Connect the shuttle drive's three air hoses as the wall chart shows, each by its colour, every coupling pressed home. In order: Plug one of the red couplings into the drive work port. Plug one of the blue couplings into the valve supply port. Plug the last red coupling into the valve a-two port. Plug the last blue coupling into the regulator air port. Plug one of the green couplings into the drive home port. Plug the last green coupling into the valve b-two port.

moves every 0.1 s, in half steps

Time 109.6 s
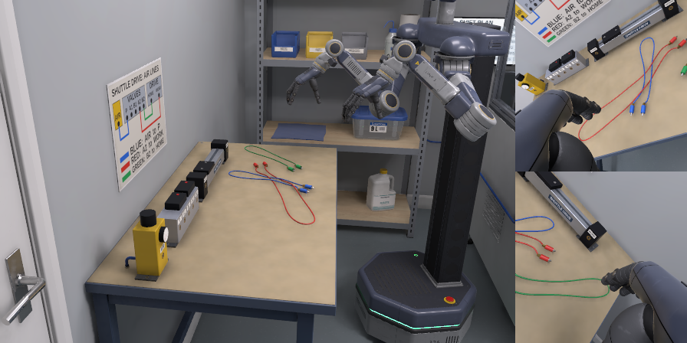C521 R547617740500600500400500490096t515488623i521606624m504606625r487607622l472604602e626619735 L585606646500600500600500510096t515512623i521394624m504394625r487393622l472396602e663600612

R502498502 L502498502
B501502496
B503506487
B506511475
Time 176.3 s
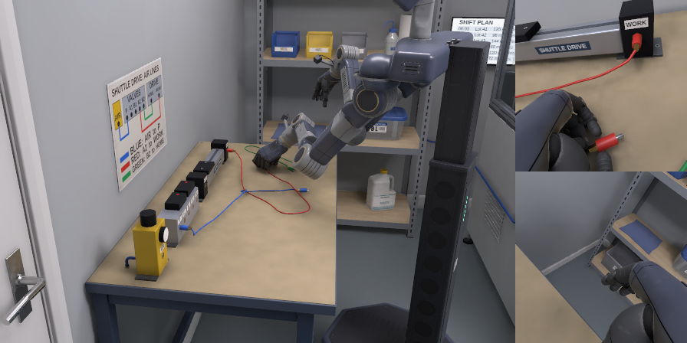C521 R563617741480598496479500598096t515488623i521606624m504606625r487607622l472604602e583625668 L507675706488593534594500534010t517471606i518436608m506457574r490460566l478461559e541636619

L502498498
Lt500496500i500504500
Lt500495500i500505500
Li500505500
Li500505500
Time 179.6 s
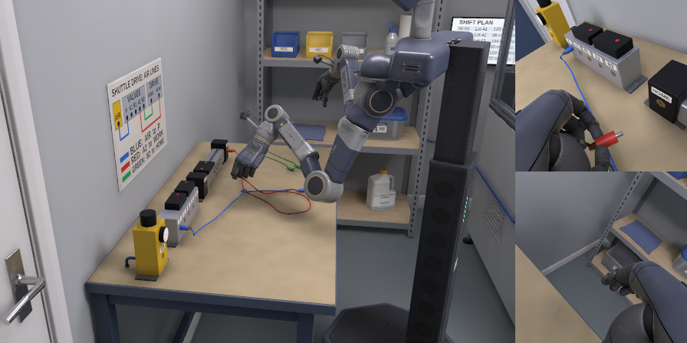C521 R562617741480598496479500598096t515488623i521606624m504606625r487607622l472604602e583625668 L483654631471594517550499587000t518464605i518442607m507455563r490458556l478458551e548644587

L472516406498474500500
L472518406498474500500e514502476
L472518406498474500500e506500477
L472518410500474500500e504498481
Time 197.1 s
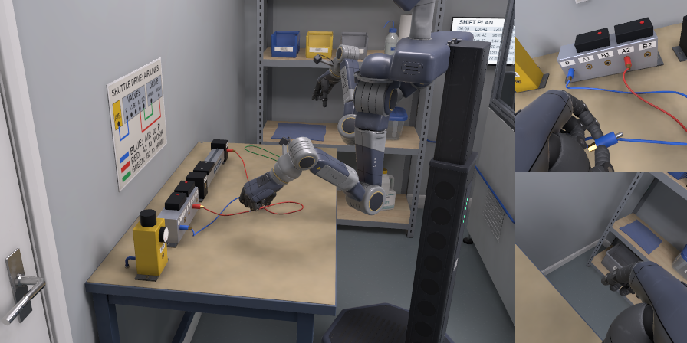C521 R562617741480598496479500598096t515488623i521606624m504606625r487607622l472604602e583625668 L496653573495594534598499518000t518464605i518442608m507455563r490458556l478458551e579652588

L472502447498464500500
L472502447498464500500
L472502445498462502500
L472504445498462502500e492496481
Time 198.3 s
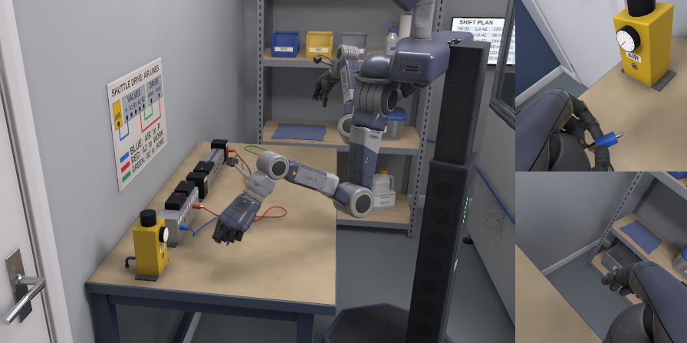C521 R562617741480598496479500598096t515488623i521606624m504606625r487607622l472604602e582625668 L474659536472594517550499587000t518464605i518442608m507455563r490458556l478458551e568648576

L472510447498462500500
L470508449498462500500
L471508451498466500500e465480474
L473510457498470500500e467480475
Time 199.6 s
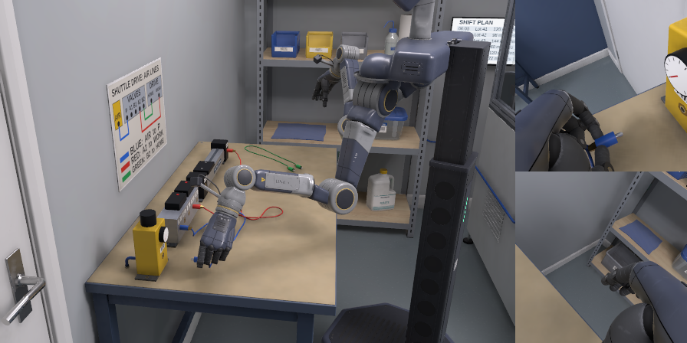C521 R562617741480598496479500598096t515488623i521606624m504606625r487607622l472604602e583625668 L462666520469595505515500599000t518464605i518442608m507455563r490458556l478458551e554642568

L463498510
L455496509498498500500
L453496509
L457496511
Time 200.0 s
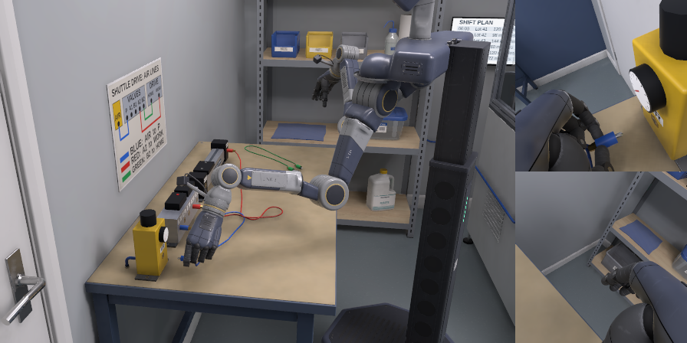C521 R562617741480598496479500598096t515488623i521606624m504606625r487607622l472604602e582625668 L454666522469595504514500599000t518464605i518442608m507455563r490458556l478458551e547637567

L467496510
L475496507
L480494504
L484496504500496500500
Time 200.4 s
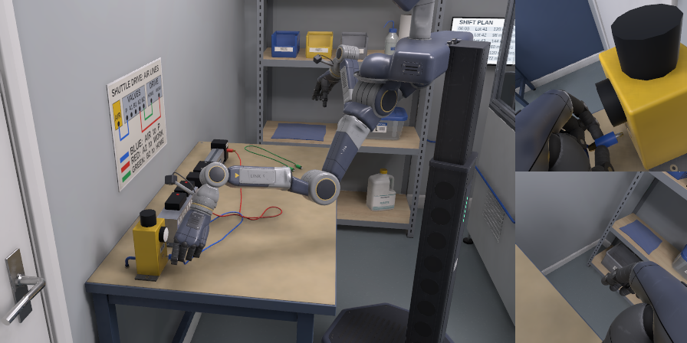C521 R562617741480598496479500598096t515488623i521606624m504606625r487607622l472604602e583625668 L446666524469595504514500599000t518464605i518442608m507455563r490458556l478458551e541634567

L487498505500494502500
L488498505500492502500
L486496503500490500500
L483496506498490500500
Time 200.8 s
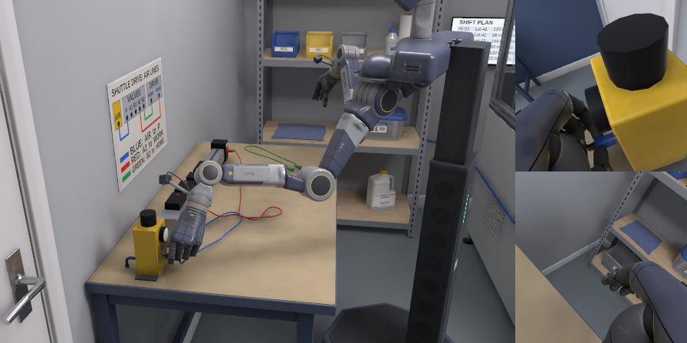C521 R563617741480598496479500598096t515488623i521606624m504606625r487607622l472604602e583625668 L443666524468595503508500600000t516464605i518442608m507455563r490458556l478458551e537631567

L481498506498490502500
L481496506500492502500
L479494508500494500500t506476483i506526479r500499499
L477494509
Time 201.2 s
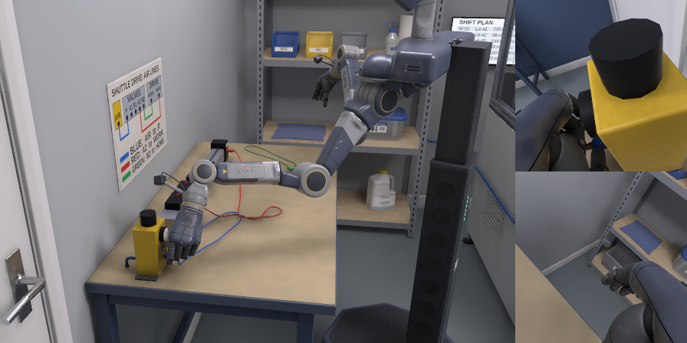C521 R563617741480598496478500598096t515488623i521606624m504606625r487607622l472604602e583625668 L442666524469595500499500600000t513463605i518442608m507455563r490458556l478458551e534628568

L477494511500500502500
L485494510500506502500
L491494507498512502500
L495496507498514502500
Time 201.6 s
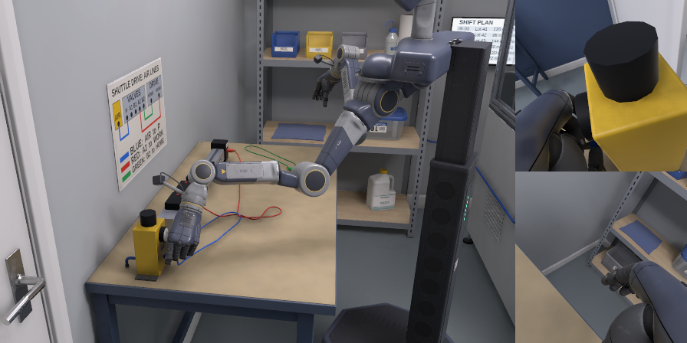C521 R563617741480598496479500598096t515488623i521606624m504606625r487607622l472604602e583625668 L441666524468595500501500600000t511462604i519442608m507455563r490457556l478458550e534629568

L499496506500512500500
L499496506500508500500i506525480
hold
hold
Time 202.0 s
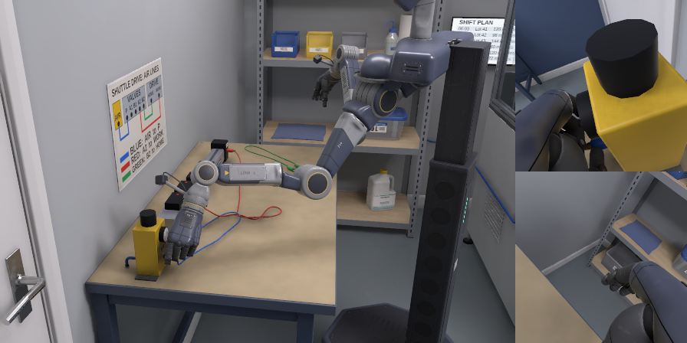C521 R562617741480598496479500598096t515488623i521606624m504606625r487607622l472604602e582625668 L441666524468595502506500600000t512463605i519442608m507455563r490457556l478458550e536630568

L509496505
L523496504e519514494
L534498498
L548498493
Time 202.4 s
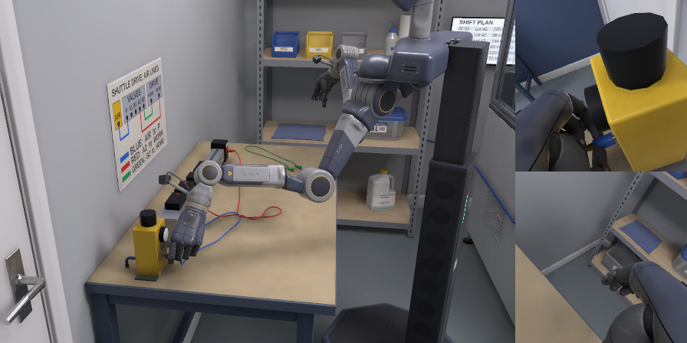C521 R562617741480598496479500598096t515488623i521606624m504606625r487607622l472604602e582625668 L444666524468595502507500600000t515463605i518442608m507455563r490457556l478458550e540633567

L557496492
L563498491
L555500492
L542500493
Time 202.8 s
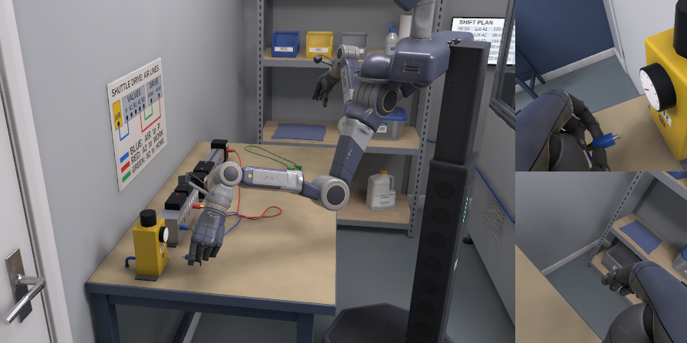C521 R563617741480598496479500598096t515488623i521606624m504606625r487607622l472604602e582625668 L456665522468595502507500600000t515463605i518442608m507455563r490457556l478458550e549639568

L524498497
L510498499
hold
hold
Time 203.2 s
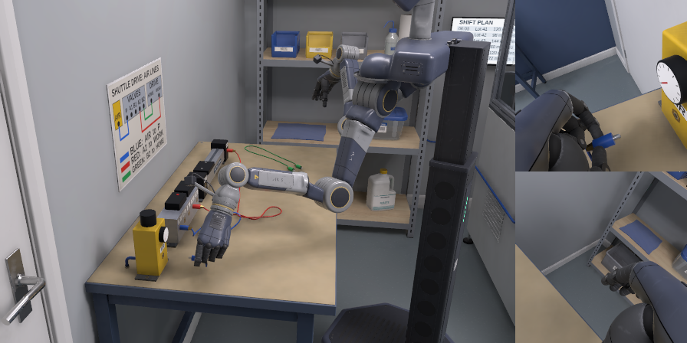C521 R562617741480598496479500598096t515488623i521606624m504606625r487607622l472604602e582625668 L460666522468595502507500600000t515463605i518442608m507455563r490457556l478458550e551641569

L476498505500500498500
L452498507500500496500t505476482
L445496508499500494500
L451496507499500494500
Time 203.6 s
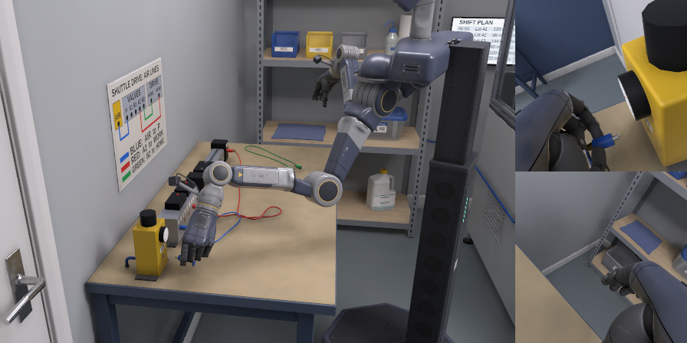C521 R562617741480598496479500598096t515488623i521606624m504606625r487607622l472604602e582625668 L450666523472596502507500600000t514463605i518442608m507455563r490457556l478458550e543635567

L463496508
L473496507
L480496504500498500500
L486498503500494500500
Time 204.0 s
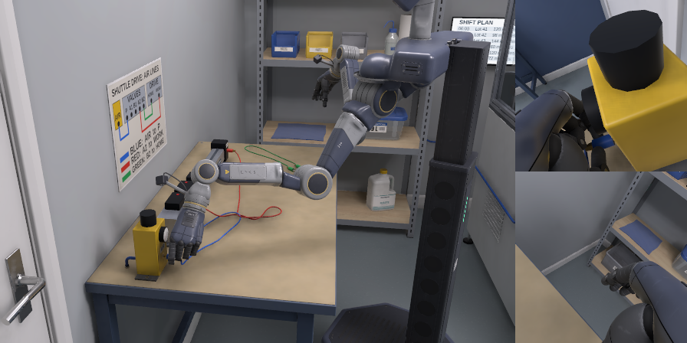C521 R562617741480598496479500598096t515488623i521606624m504606625r487607622l472604602e582625668 L443666524473596502506500600000t513463605i518442608m507455563r490457556l478458550e536630567

L488498503500492502500
L487498505500490502500
L485498508498490500500t506477484i506526480
L483498510498490500500
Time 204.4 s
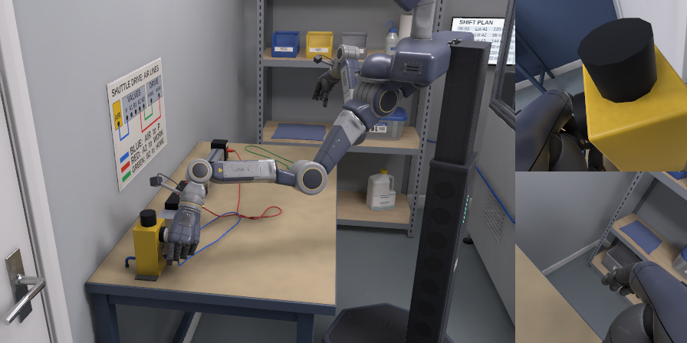C521 R563617741480598496479500598096t515488623i521606624m504606625r487607622l472604602e582625668 L442666524473596499497501600000t510462604i519442608m507455563r490457556l478458550e532627568

L481494512500492502500
L481492512500494502500
L479494514
L479496514
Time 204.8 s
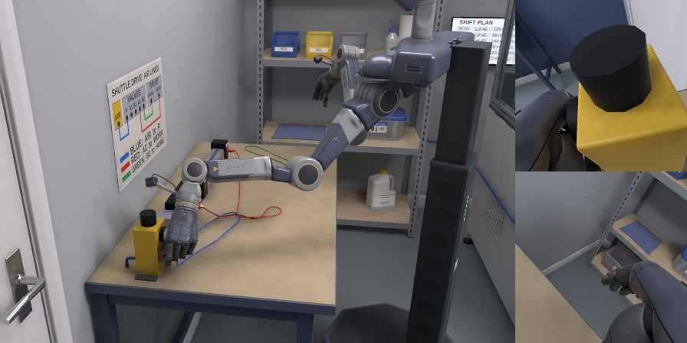C521 R563617741480598496478500598096t515488623i521606624m504606625r487607622l472604602e582625668 L441666523473596498492500600000t506461603i519442607m507455563r490457556l478458550e529624569

L485496512500506502500t514479485i506525480
L491494511500512502500
L495496511498514500500
L499496510498514500500
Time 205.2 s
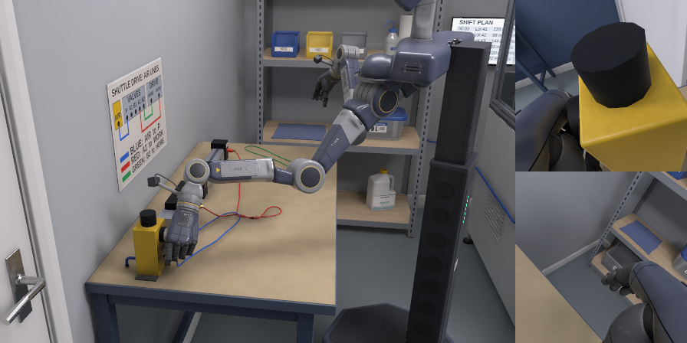C521 R563617741480598496479500598096t515488623i521606624m504606625r487607622l472604602e582625668 L441666524473596499497500600000t507461603i519442607m507455563r490457556l478458550e531626568

hold
hold
hold
L513496507e515510492
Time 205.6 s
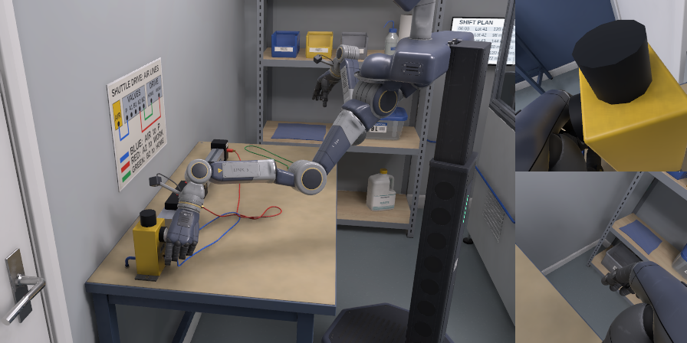C521 R562617741480598496479500598096t515488623i521606624m504606625r487607622l472604602e582625668 L441666524473596500500500600000t509461603i519442607m507455563r490457556l478458550e532627568

L533496505
L550500499500502500500
L560500494500502504500
L571506490501500508500
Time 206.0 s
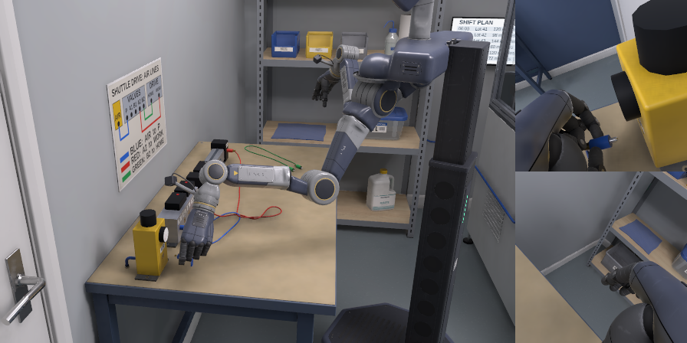C521 R562617741480598496479500598096t515488623i521606624m504606625r487607622l472604602e582625668 L450666524471596500502500600000t511462604i519442608m507455563r490457556l478458550e541634568

L580512491501500510500
L576516494501500510500
L558518494499500508500
L516520496498500504500t509478484
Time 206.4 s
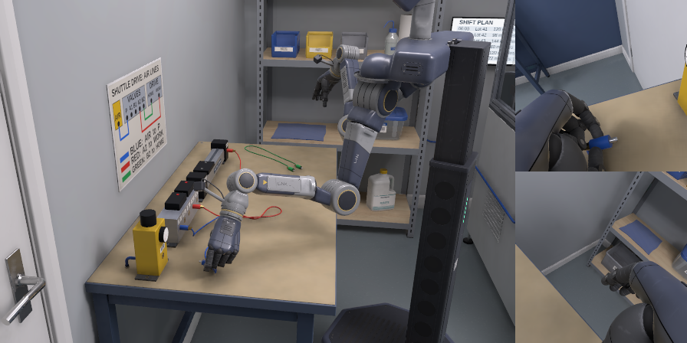C521 R562617741480598496479500598096t515488623i521606624m504606625r487607622l472604602e582625668 L466670522464593500501500600000t511462604i519442607m507455563r490457556l478458550e557644572

L478520500500500502500
L464518502
L472514501t506482489i504520486
L488504501t502494497i501508496
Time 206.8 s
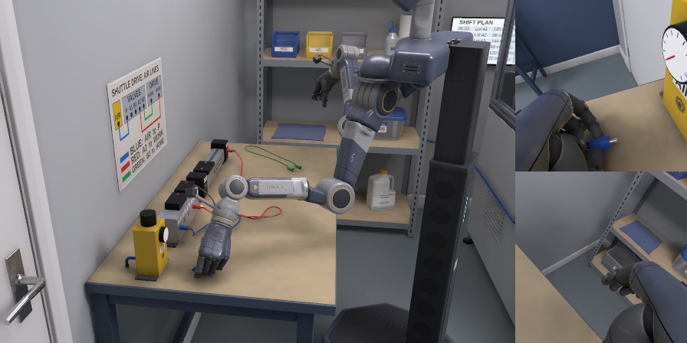C521 R562617741480598496479500598096t515488623i521606624m504606625r487607622l472604602e582625668 L459674522464593501501500600000t510462604i519442608m507455563r490457556l478458550e553642571

Lt501501500i500499500
Lt502502500i500498500
Lt501503500i500497500
Lt500504500i500497499
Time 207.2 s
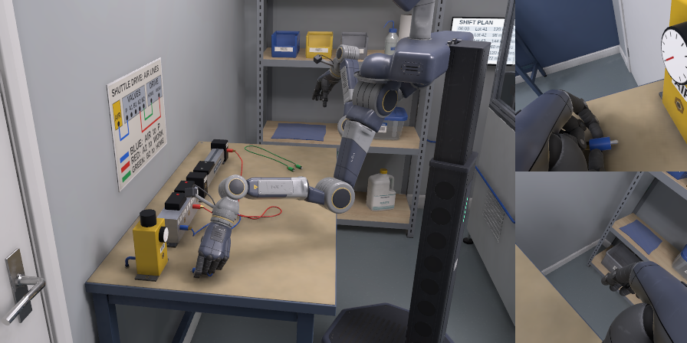C521 R562617741480598496479500598096t515488623i521606624m504606625r487607622l472604602e582625668 L459674522463593500501500600004t510465604i518439608m507455563r490457556l478458550e553642571

Lt503511501i499491499m500501505r500502504l500501503
Lt505509502i499493500m500502507r500501503
Lt505505501i499496500m500502507r500502506l501502506
Lt504501501m499500506r500501504l501501503
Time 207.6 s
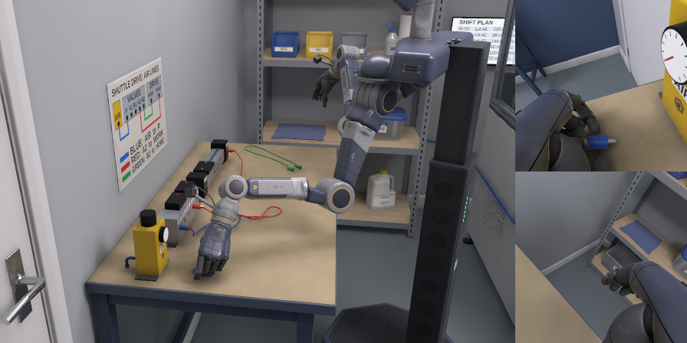C521 R562617741480598496479500598096t515488623i521606624m504606625r487607622l472604602e582625668 L459674522463593500501500600015t515474606i517432608m507457570r490459561l478460555e553642571

L502494502t503497501i500504500m499500505r500501507l501501506
L504480502t501497500i500503499r500500504l500500503
L506464503t502488496i502512495m500500499r500500501l500500501
L517456508t503479490i504519489m501500497r500500497l501500497
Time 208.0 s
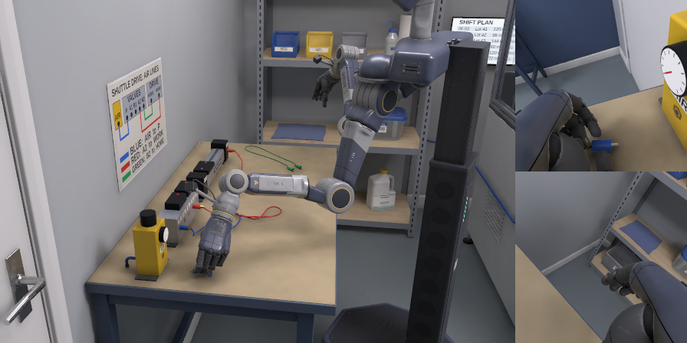C521 R562617741480598496479500598096t515488623i521606624m504606625r487607622l472604602e582625668 L460669522463593500501500600003t518466604i519440605m506457572r490460565l478461558e552642571

L526460515t500501501i499499502m500500501r500500501l501500501e512504499
L526468515i498491505l500500502
L521476512r500500502l500500502
L513488507
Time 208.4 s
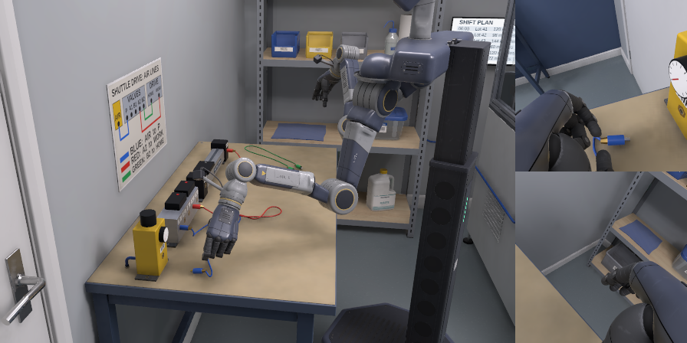C521 R562617741480598496479500598096t515488623i521606624m504606625r487607622l472604602e583625668 L464663525463593500501500600008t517470606i518436607m506457574r490460566l479461559e555643571

hold
hold
L505488526500502500500
L506476554500504500500
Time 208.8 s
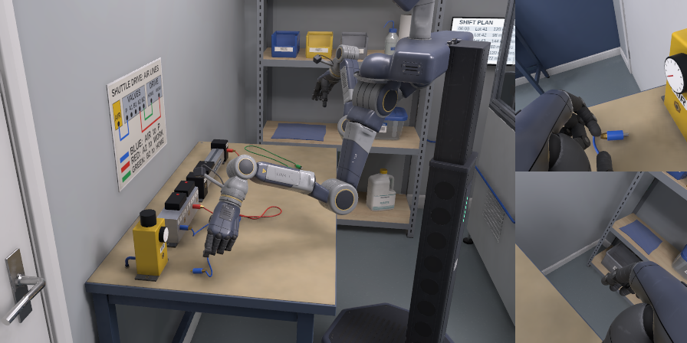C521 R562617741480598496479500598096t515488623i521606624m504606625r487607622l472604602e583625668 L464662527463593501502500600009t517470606i518436607m506457574r490460566l479461559e556644572

L508470576500508500500
L509468587500510500500
L508468596500510500500
L509472602500508500500
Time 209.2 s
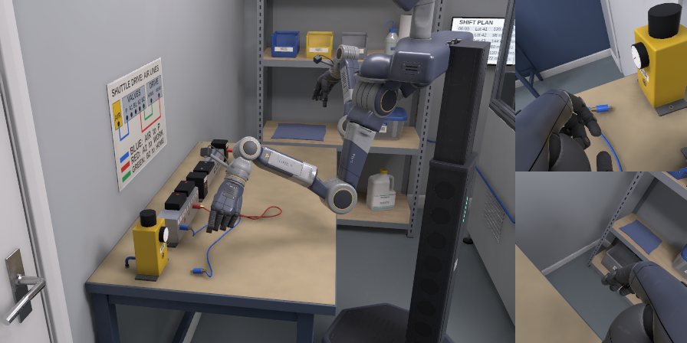C521 R562617741480598496479500598096t515488623i521606624m504606625r487607622l472604602e583625668 L466655549463593503509500600009t517470606i518436607m506457574r490460566l479461559e556645577

L509476602500508500500e495502513
L509480600502510500500
L510486589502510500500
L509492580500508500500
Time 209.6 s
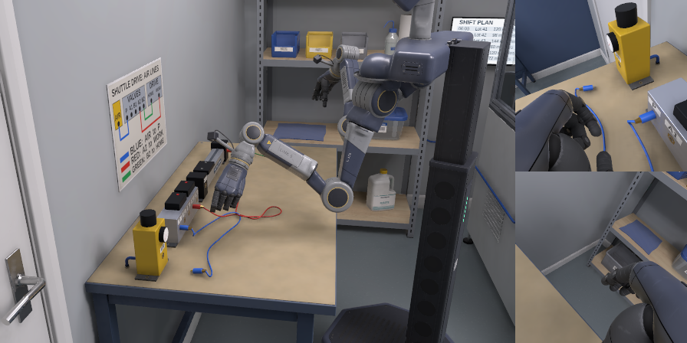C521 R562617741480598496479500598096t515488623i521606624m504606625r487607622l472604602e583625668 L467651570464593506516500599009t517470606i518436607m506457574r490460566l479461559e556646580

L507496562500506500500
L505498544
L502498522500502500500
L503498506
